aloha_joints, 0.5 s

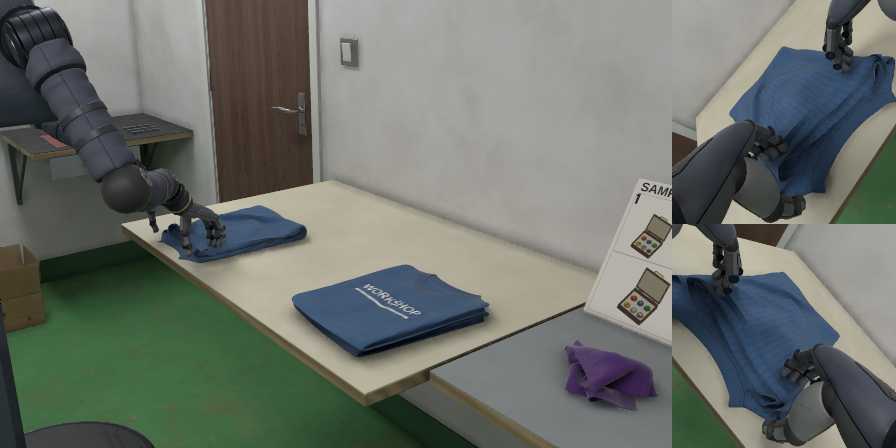R joints 15 35 -64 103 -2 -52 53, 413 -92 837, 4 0 -100, 93 35 4, 58, tips 15 10 125, 21 83 125, 4 83 125, -13 84 122, -27 86 110. L joints 24 40 -76 105 -4 -52 65, 407 107 837, 4 0 -100, -94 33 -4, 59, tips 15 -10 125, 21 -83 125, 4 -84 125, -13 -84 121, -27 -86 109. Torso joints 872. Base. Camera -247 -1760 1489, 51 80 -32, 84 -54 -2
[0.410, 0.692, -1.327, 1.825, -0.065, -0.907, 1.139, 0.61, 0.015, -0.010, 0.125, 0.021, -0.083, 0.125, 0.004, -0.084, 0.125, -0.013, -0.084, 0.121, -0.027, -0.086, 0.109, 0.269, 0.607, -1.119, 1.800, -0.038, -0.903, 0.917, 0.61, 0.015, 0.010, 0.125, 0.021, 0.083, 0.125, 0.004, 0.083, 0.125, -0.013, 0.084, 0.122, -0.027, 0.086, 0.110, 0.872, 0.000, 0.000, 0.000]

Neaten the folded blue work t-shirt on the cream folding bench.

[0.426, 0.696, -1.331, 1.824, -0.003, -0.907, 1.117, 0.61, 0.015, -0.009, 0.124, 0.021, -0.084, 0.126, 0.004, -0.084, 0.125, -0.013, -0.084, 0.121, -0.027, -0.086, 0.109, 0.284, 0.614, -1.122, 1.800, 0.018, -0.912, 0.898, 0.61, 0.015, 0.010, 0.125, 0.021, 0.084, 0.125, 0.004, 0.083, 0.125, -0.013, 0.084, 0.122, -0.027, 0.086, 0.110, 0.872, 0.000, 0.000, 0.000]
